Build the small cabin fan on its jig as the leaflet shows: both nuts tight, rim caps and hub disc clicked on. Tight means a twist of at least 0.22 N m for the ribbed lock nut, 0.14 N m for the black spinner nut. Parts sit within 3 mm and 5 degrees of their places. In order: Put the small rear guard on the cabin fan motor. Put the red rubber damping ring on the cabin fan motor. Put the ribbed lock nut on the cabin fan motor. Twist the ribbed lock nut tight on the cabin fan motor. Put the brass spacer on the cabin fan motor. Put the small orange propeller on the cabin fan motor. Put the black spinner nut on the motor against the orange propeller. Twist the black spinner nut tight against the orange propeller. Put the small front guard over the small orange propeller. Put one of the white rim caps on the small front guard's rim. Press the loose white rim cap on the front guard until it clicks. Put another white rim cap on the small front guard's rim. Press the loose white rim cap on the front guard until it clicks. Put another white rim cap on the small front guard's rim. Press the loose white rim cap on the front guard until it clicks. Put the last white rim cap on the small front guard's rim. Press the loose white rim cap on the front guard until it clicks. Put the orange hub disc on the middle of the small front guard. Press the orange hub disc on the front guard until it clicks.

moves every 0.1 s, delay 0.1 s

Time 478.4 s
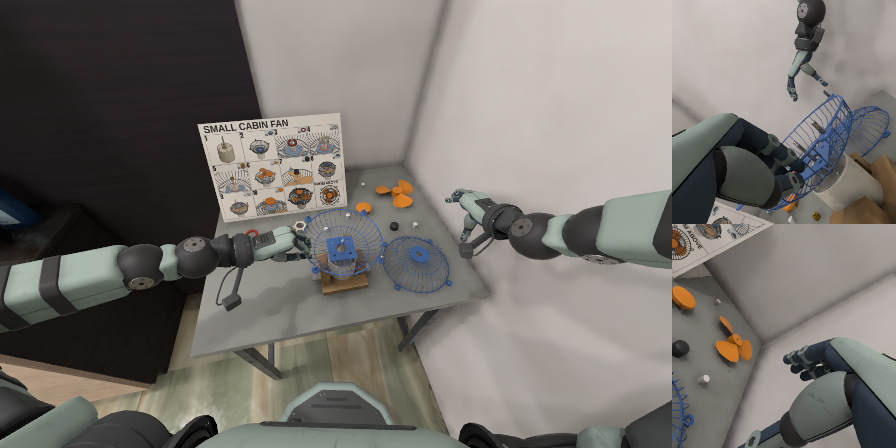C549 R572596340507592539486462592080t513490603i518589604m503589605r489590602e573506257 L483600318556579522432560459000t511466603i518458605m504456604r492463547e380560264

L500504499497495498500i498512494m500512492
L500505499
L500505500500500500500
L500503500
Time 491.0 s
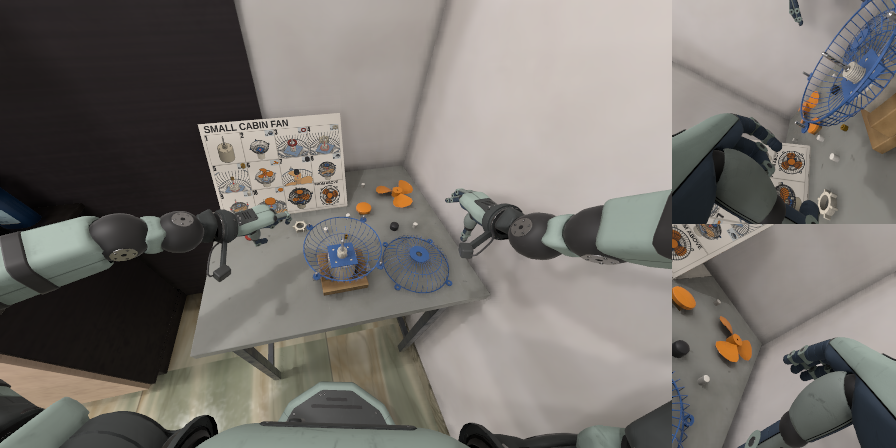C549 R572596340507592539486462592080t513490603i518589604m503589605r489590602e573506257 L462602337520591537423538448037t513495596i512427596m505464562r492466555e382551263

L471517524491487505500t500499499i500501500m501500500r500500501
L475518520485488497500t500498500i500504498m500500499r500500499
L478519516481488492500t500495500i500505498m500500498r500500498e507503515
L480520514478489490500t500493500i501507498m500500497
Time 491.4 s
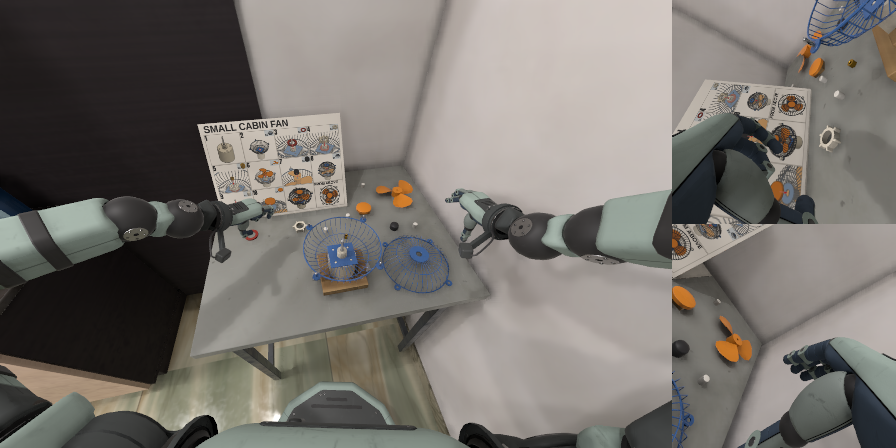C549 R572596340507592539486462592080t513490603i518589604m503589605r489590602e573506257 L449610348506596528433525430031t513491594i513431595m505464562r492466555e385548268

L482522512477490489500t500503498i500496499m500500501r500500501
L483523512479490490500
L482525512481491491500t500506499
L481526512486493493500
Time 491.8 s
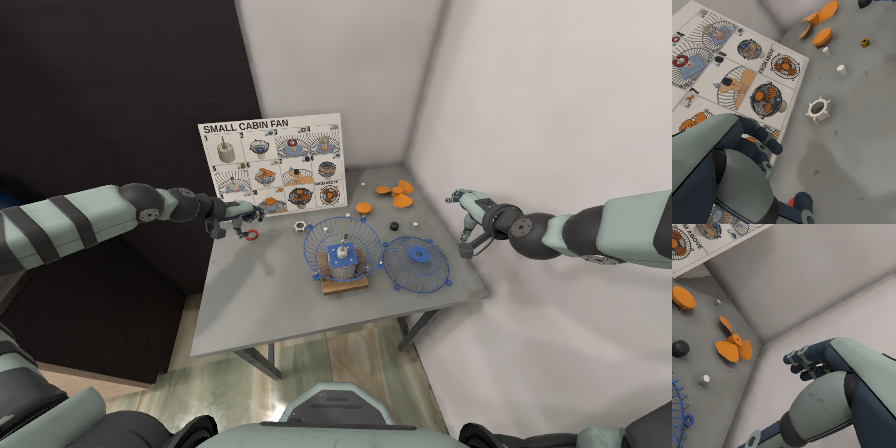C549 R572596340507592539486462592080t513490603i518589604m503589605r489590602e573506257 L440621354520598494449506414032t513492593i513430593m505464562r492466555e390551278

L481525512
L483522511498499499500
L486518509500500500500i500500501
L491512506
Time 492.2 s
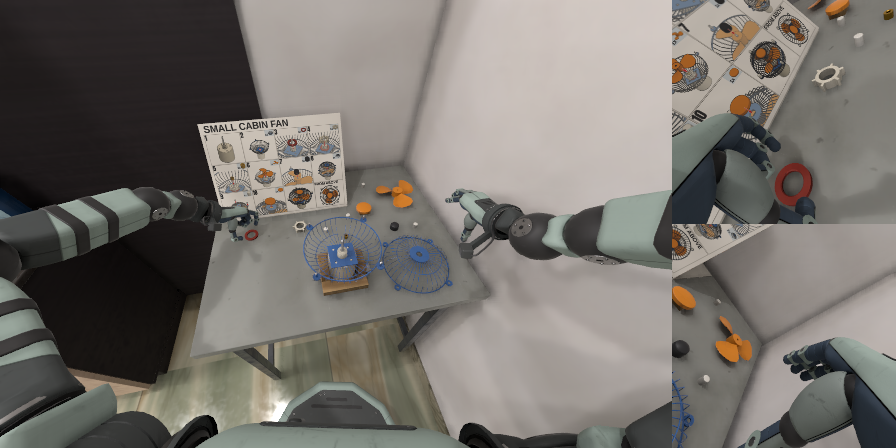C549 R572596340507592539486462592080t513490603i518589604m503589605r489590602e573506256 L433630358526596486453499412034t513493593i513429593m505464562r492466555e392555282

L496505503
hold
hold
hold
